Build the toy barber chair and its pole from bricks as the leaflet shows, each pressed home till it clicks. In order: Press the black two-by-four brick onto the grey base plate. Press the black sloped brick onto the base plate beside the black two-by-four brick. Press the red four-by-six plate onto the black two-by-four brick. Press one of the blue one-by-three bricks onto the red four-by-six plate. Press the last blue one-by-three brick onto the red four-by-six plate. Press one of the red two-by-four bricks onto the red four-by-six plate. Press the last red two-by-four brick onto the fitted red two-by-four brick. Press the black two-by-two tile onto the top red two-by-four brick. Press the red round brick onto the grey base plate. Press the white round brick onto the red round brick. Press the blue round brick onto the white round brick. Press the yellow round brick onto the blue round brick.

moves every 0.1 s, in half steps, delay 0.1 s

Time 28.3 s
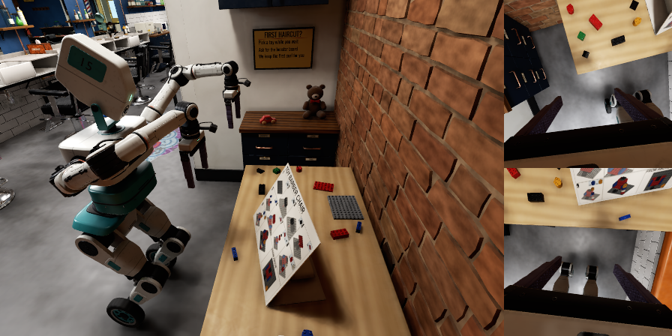C532 R443643467500600500478500403128e398588408 L473632575500600500478500403128e405577604

hold
R495502490
R489508473
R481514452
R471520430
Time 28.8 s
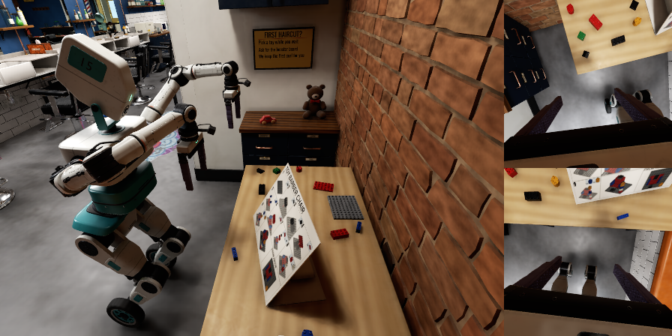C532 R440645462500600500478500403128e395590403 L473632575500600500478500403128e405577604

R466526419
R466530417
R471526428e454518444
R479520446
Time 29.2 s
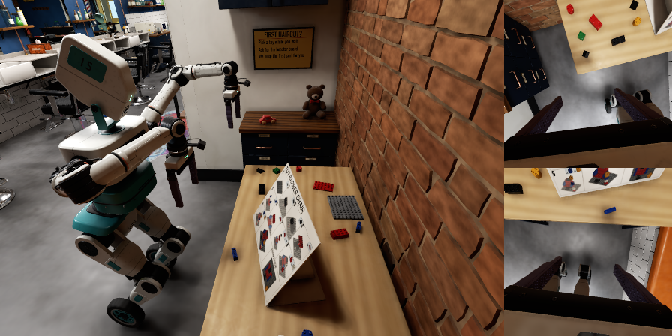C532 R434650446500600500477501403128e388594391 L473632575500600500478500403128e405577604

R487510467
hold
R498500498
hold
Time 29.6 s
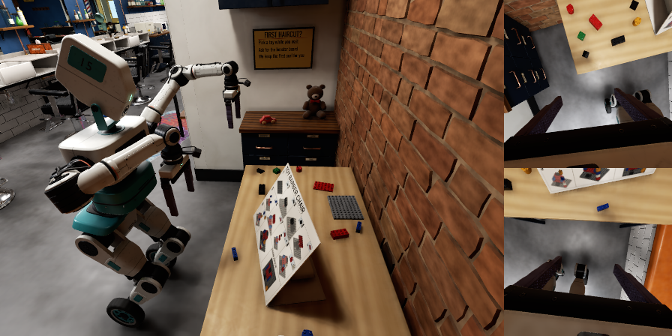C532 R432652440500600500478500403128e382596385 L473632575500600500478500403128e405577604

R500500500
R502496500 L500496500
R500486500e500484502 L500486500e500486500
R500472500e500468500 L500472500e500470500
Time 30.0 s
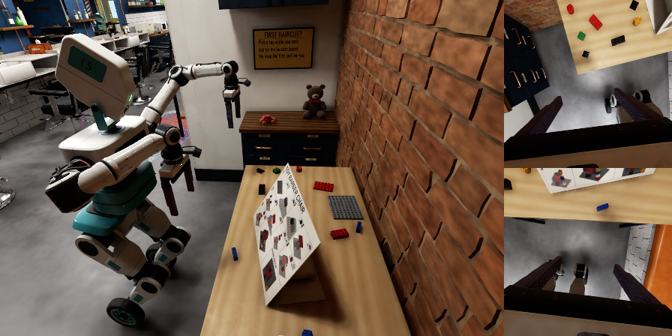C532 R432651440500600500478500403128e382596385 L473631575500600500478500403128e405577604

R500460500e500460500 L500458500e500460500
R500450500e500456502 L500450500e500456498
R500450500e500456502 L500452500e500456498
R500454500e500458502 L500456500e500458498
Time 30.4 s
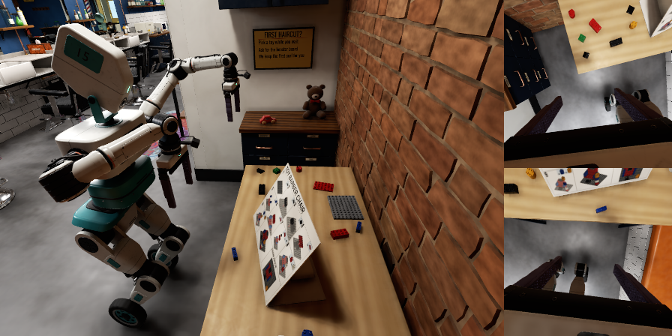C532 R432641440500600500478500403128e382588385 L473622575500600500478500403128e405569604

R500462500e500462500 L500462500e500460500
R500464500e500460500 L500462500e500460502
R500460500e500458500 L500460500e500458502
R500456500e500456500 L500458500e500458500
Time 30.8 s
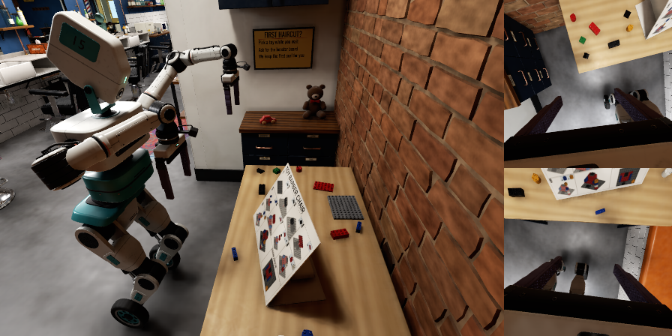C532 R432633440500600500478500403128e382579385 L473613575500600500478500403128e405559604

R500458500e500458500 L500458500e500458500
R500460500e500460500 L500458500e500458500
R500460500e500460500 L500458500e500458500
R500464500e500460500 L500464500e500460502
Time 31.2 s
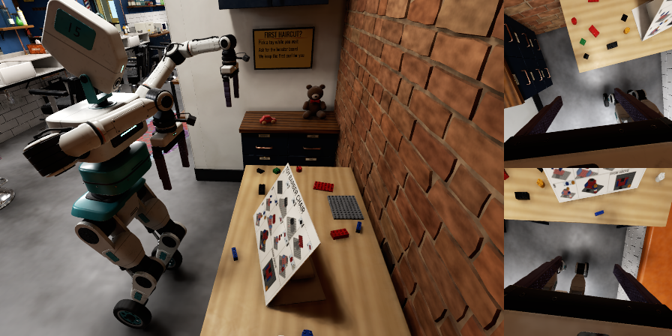C532 R432623440500600500478500403128e382569385 L473603575500600500478500403128e405550604

R500476500e500466498 L500476500e500466504
R500490500 L500490500
hold
L500500500
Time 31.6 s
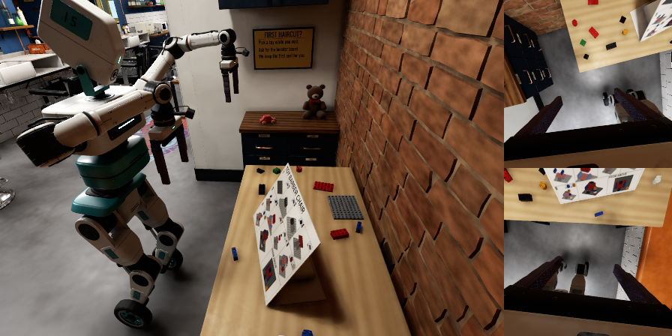C532 R432619440500600500477500403128e382563385 L473599575500600500478500403128e405543604

hold
hold
hold
B508500500
B523500500
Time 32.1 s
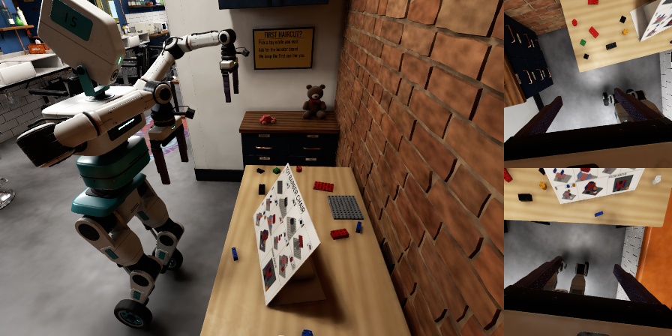C532 R432619440500600500477500403128e383563385 L473599575500600500478500403128e406543604

B538500500
B548500500
B551500500
B546500500
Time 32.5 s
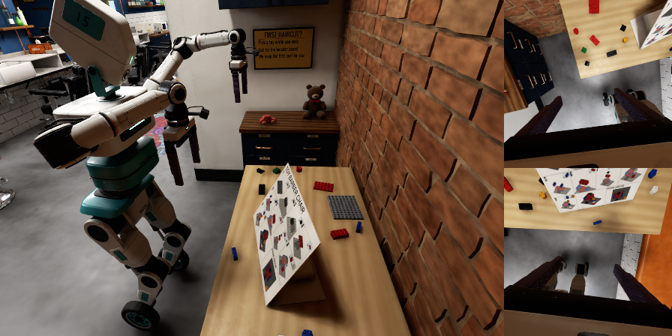C532 R446619437500600500478500403128e396563382 L487599572500600500478500403128e419543601

B535500500
B519500500
hold
hold
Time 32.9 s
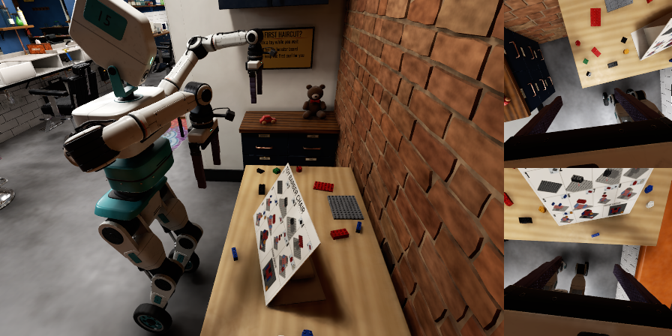C532 R462619433500600500477500403128e412563378 L504599568500600500478500403128e435543597

hold
hold
hold
hold
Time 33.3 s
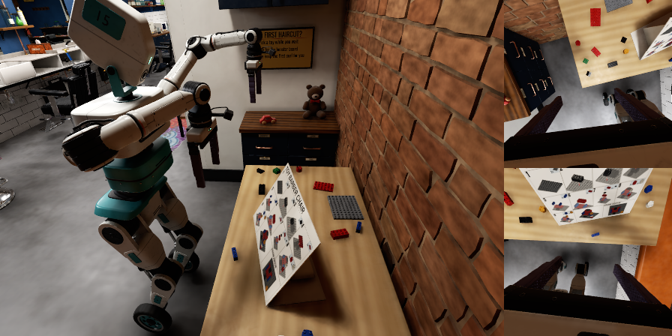C532 R461619434500600500478500403128e411563378 L502599568500600500478500403128e434543598

hold
R497506486
R493512469
R487518447
